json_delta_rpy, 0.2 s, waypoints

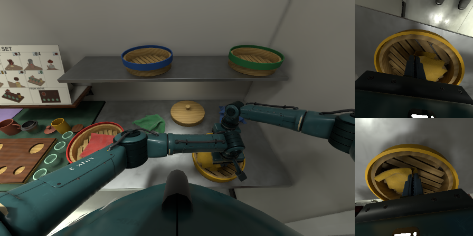R 460 -208 55, -19 11 -98, 1 -99 -12, 3. L 366 -204 58, 13 -15 -98, -1 99 -15, 4. Base. Head 0 46. Camera 110 0 611, 70 0 -72, 0 -100 0

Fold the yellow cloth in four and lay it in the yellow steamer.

{"right": {"position": {"x": -0.4, "y": -19.8, "z": -12.0}, "rotation": {"roll": 1.0, "pitch": 0.0, "yaw": 0.0}}, "left": {"position": {"x": -0.5, "y": -19.7, "z": -11.4}, "rotation": {"roll": -0.6, "pitch": 0.1, "yaw": 0.0}, "grip": 0.05}, "base": {"forward": -0.6, "left": -0.1, "turn_left": 0.0}, "head": {"pan": 0.1, "tilt": -0.1}}
